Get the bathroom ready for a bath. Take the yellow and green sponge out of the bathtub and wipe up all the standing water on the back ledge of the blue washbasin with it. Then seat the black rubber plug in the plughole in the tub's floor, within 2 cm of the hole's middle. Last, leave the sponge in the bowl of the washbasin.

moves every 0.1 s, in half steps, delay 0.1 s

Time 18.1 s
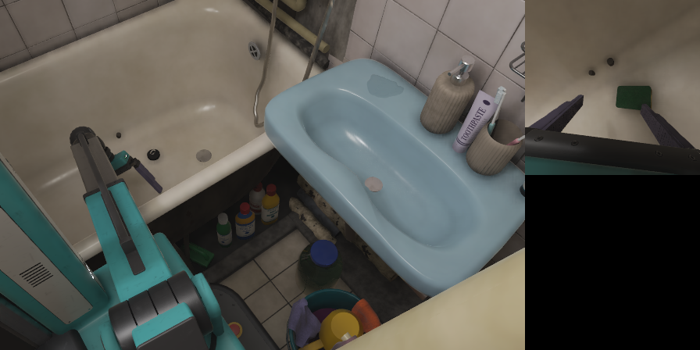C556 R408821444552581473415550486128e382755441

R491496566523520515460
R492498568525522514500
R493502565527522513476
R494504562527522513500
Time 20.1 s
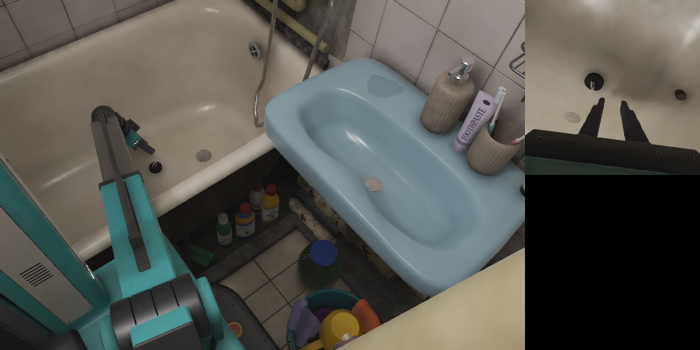C556 R401831503529592527431500572036e391757463

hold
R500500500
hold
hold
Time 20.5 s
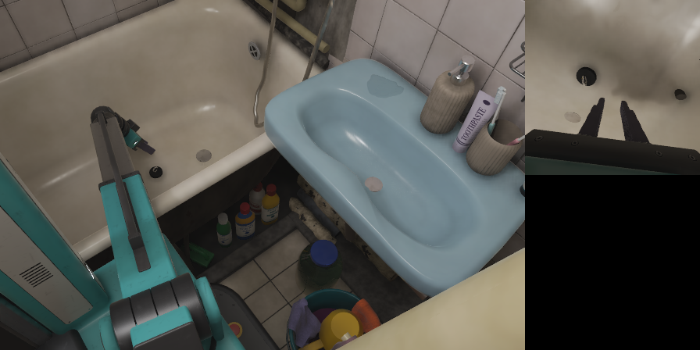C556 R401831503529591528431500573036e390757462

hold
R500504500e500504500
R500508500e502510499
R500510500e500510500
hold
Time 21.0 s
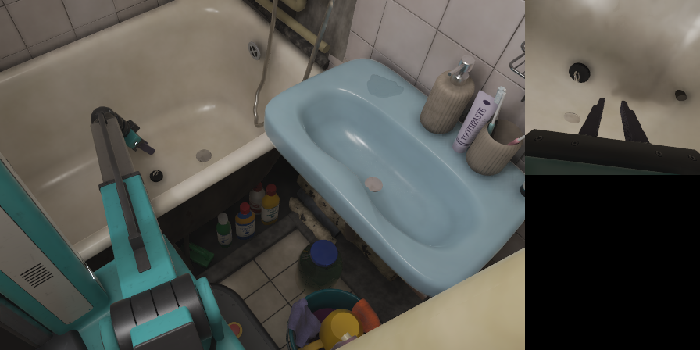C556 R401832503529591528431500573036e390758462

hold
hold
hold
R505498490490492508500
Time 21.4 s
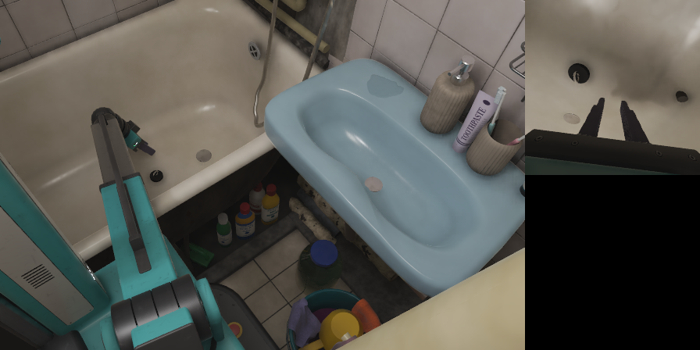C556 R401832503529591528431500573036e390759462

R508496477480482514500
R513494472475478518500
R513496472475478518500
R511496472474478516500
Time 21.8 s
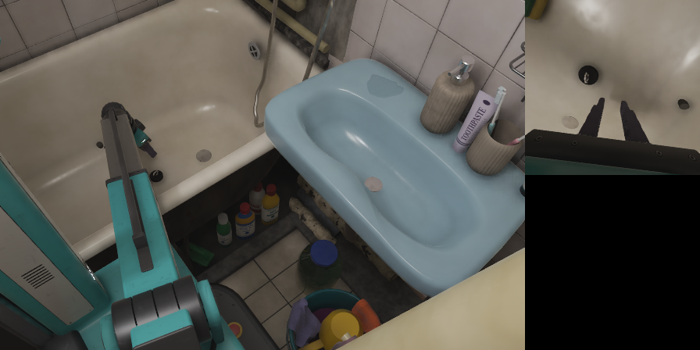C556 R403831498517597518423502564036e398755464

R511496472474478516500
R511498472472480515500
R511498472472480515500
R509500473471478513500
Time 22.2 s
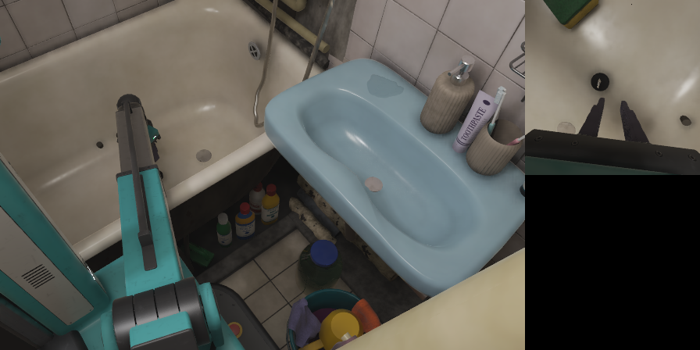C556 R405831492504600500414504550036e408752469

R511502472470478512500
R511504472470478512500
R511504472471480509500
R511506472471480509500
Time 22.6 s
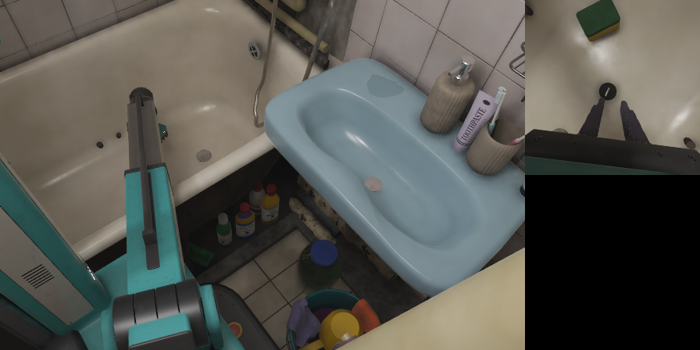C556 R407831487497598480406504535036e415754477

R511506474471480509500
R509504484481488505500
hold
hold
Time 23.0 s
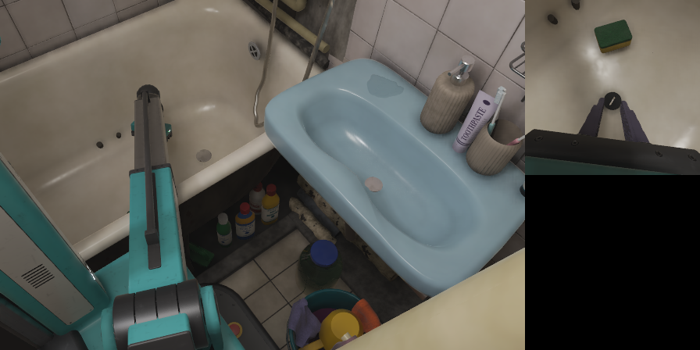C556 R409832482496593464403505524036e418758485

hold
R500516494500500500494
R498530488500500500491
R498532488
R498524490
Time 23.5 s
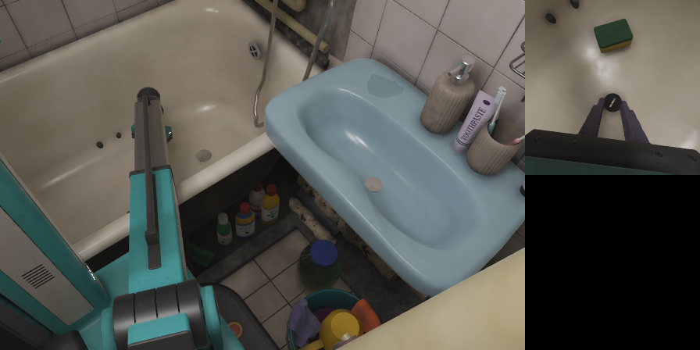C556 R409835481496593464403505524036e418761484

R500514494
hold
hold
R501500502500500500473
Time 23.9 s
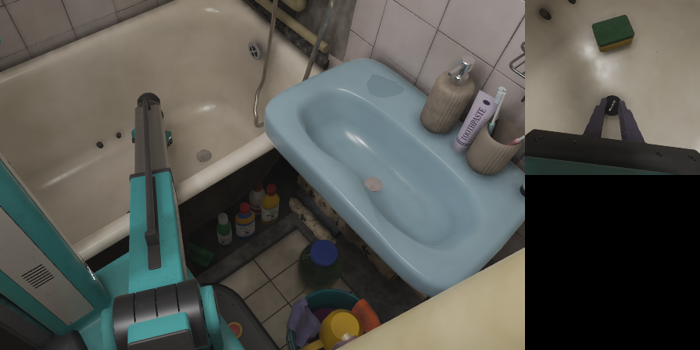C556 R409839480496593464403505524027e417764483

hold
hold
hold
hold
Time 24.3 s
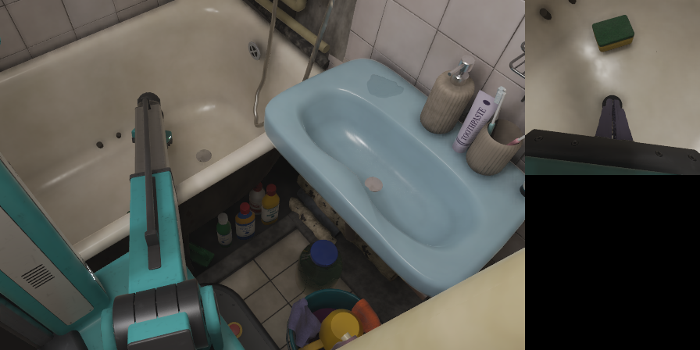C556 R409839480496593464403505524003e418764483

hold
R496482484500490500500
R491462467500480500500
R487456456500472500500
R486464454498466501500
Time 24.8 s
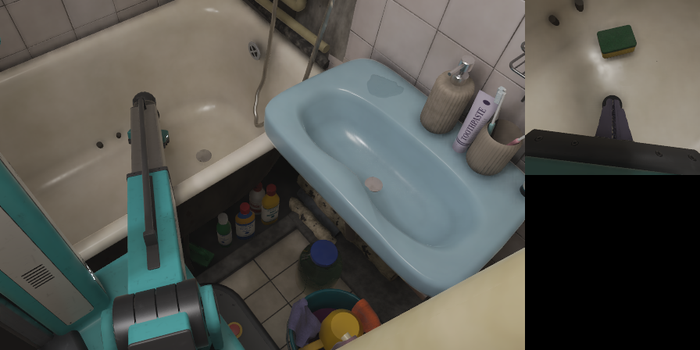C556 R408834476499593464401505515003e415760480

R486474454496462501500
R488480458496462501500
R489486459499462503500
R489486461499462503500
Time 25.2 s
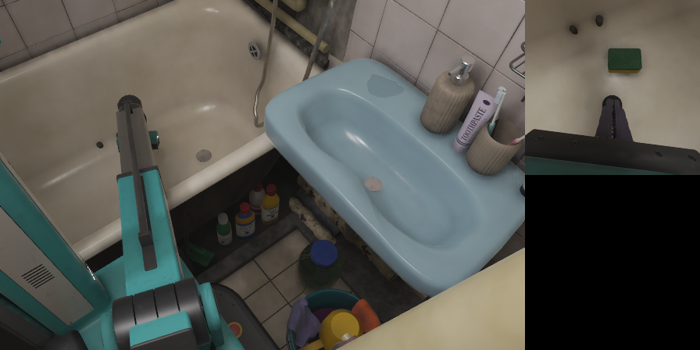C556 R405829466508593463401504488003e408755471

R489486459496462501500
R488488458496462501500
R486492454498462501500
R485494450498462501500
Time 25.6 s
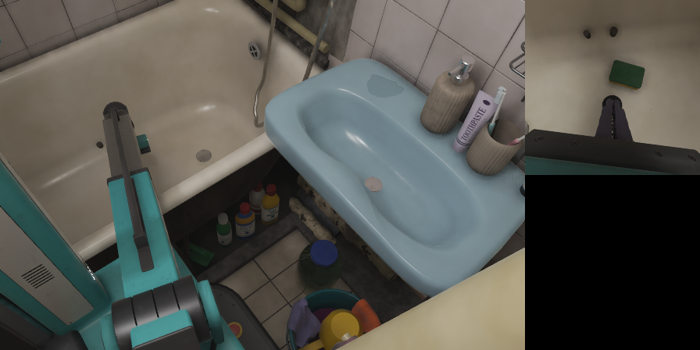C556 R402826457517592465408502460003e401753462

R484500446498462501500
R485504444498462501500
R481506441496462501500
R483506444496464501500
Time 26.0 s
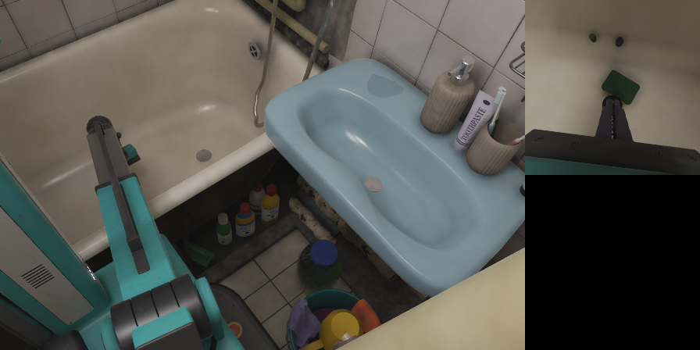C556 R399826446526592470423501436003e393752448

R487514456498472501500
R490524469500482500500
R494526485500490500500
R498520494
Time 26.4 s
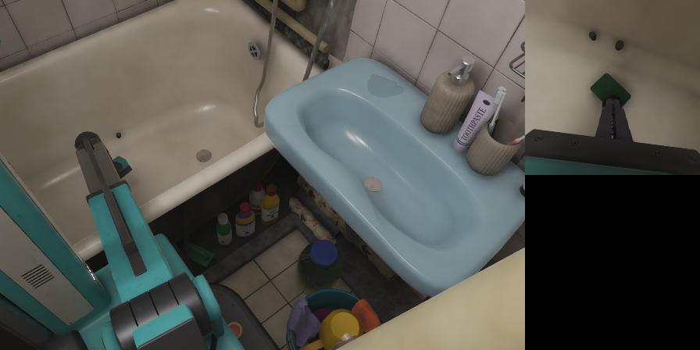C556 R397830438530592475436500423003e387755436

R500510500
hold
hold
hold
R490504506
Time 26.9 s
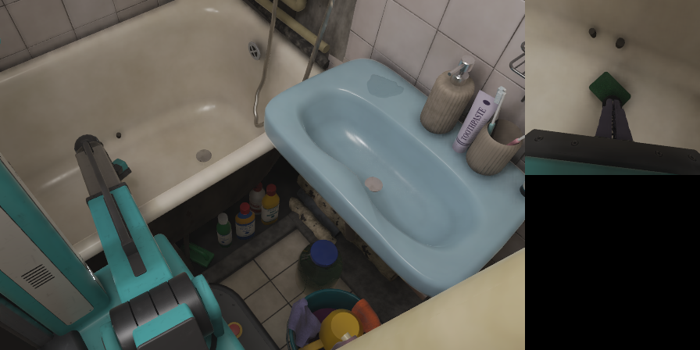C556 R396832438531592475437500423003e386757436

R476504511
R464504518
R456504524
R453502527
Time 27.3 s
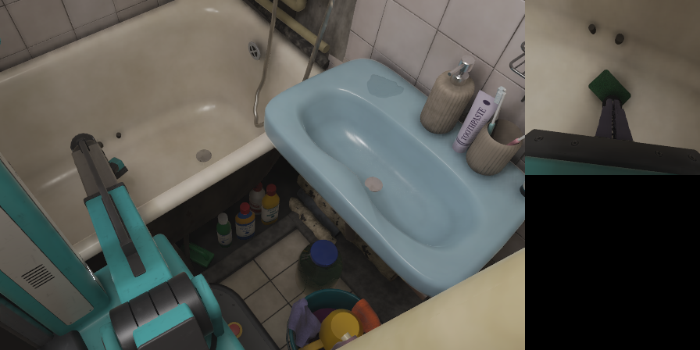C556 R392832439531591474437500423003e382758438

R453502527
R455502528
R458502529
R460500530
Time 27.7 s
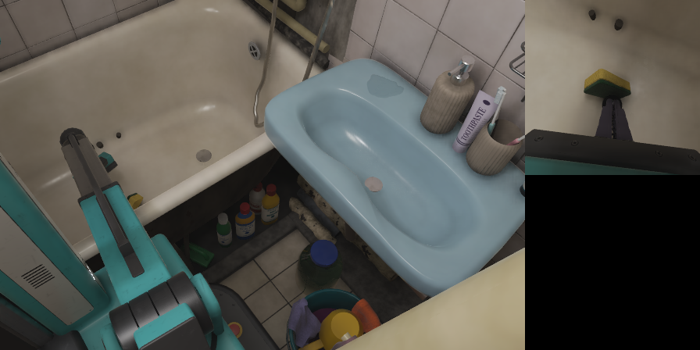C556 R383832445531592475437500423003e374758443

R461498532
R462498534
R464500533
R468500529
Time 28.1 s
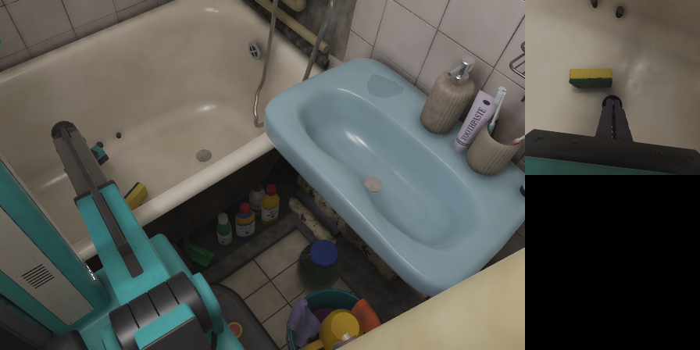C556 R375832452531592475436500423003e366758450

R475500525
R484500515
hold
hold
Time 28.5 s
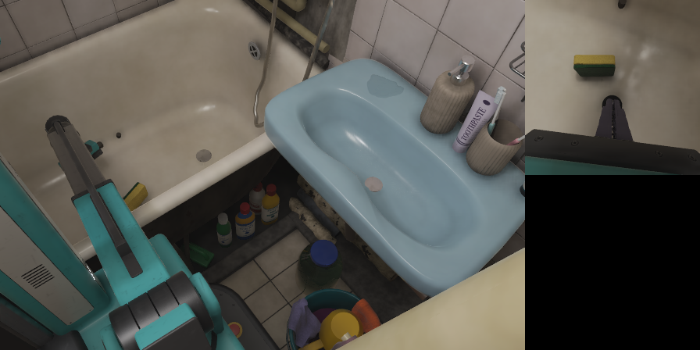C556 R369832457531592475436500423003e361759455

hold
R507500506500516500500
R511500511500532500500
R514500514501540502500
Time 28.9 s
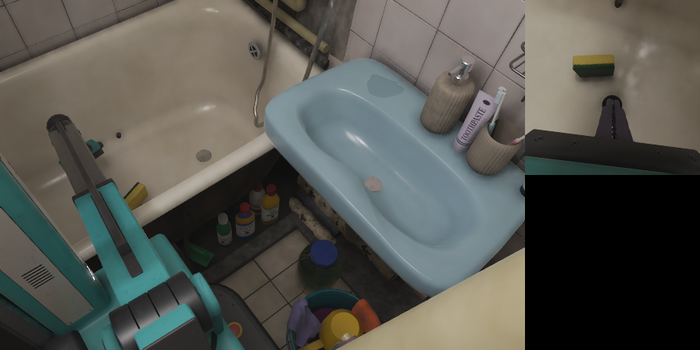C556 R370832458529592473431500428003e362759456

R514498514501538502500
R512498515500538500500
R511500513500538500500
R512500515500540500500
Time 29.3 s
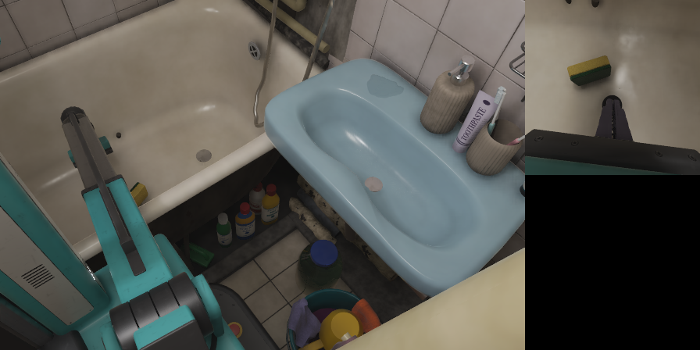C556 R372832460520592466413500450003e370759463

R511500517501540502500
R512500519501538502500
R512500519502538499500
R512500521502538499500
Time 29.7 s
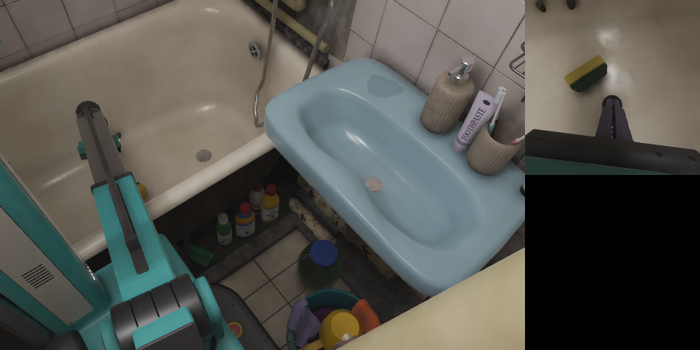C556 R375833464509592462403499476003e378759469

R511500522500538500500
R511500524500538500500
R513502523502540499500
R511502524503538501500
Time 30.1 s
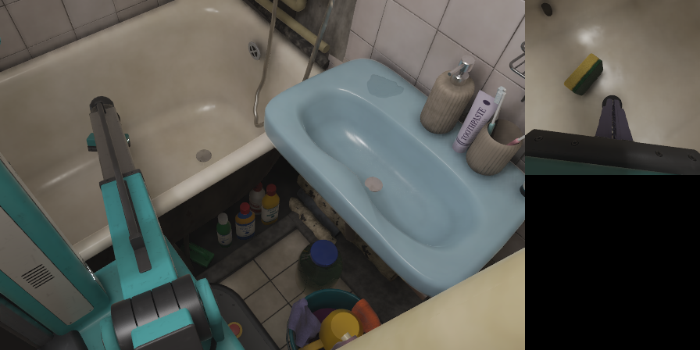C556 R377833469498592462400500505003e387759474

R511502524503538501500
R511502524500538500500
R512504525500540500500
R513506527500538500500
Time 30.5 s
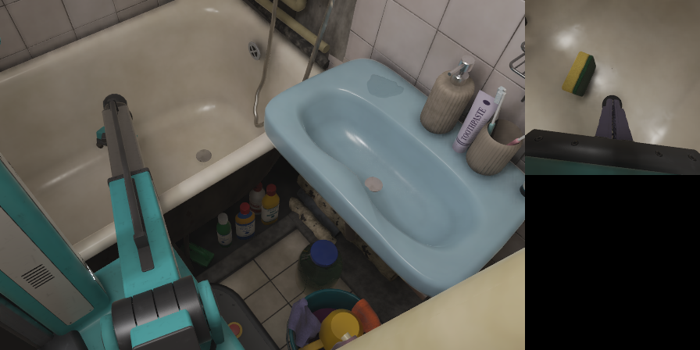C556 R380833474488593465405500533003e396759476

R510506526502538499500
R510506526502538499500
R510508526502538499500
R512512525502538499500
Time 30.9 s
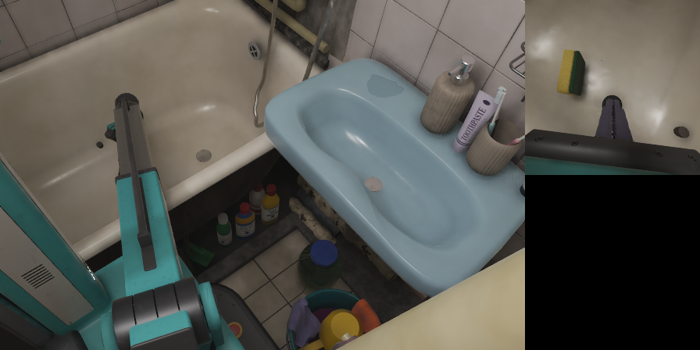C556 R382835479479593470418500558003e403760478

R512516525500538500500
R510518520500530500500
R505516513500520500500
R501508508502510499500
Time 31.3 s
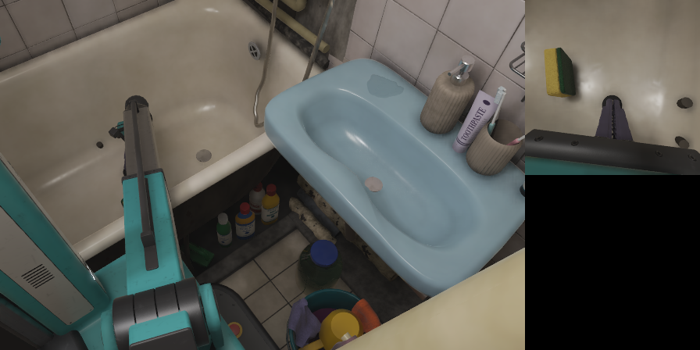C556 R384838484473593476434500575003e410763479

R501502504
hold
hold
R500500500500500500521
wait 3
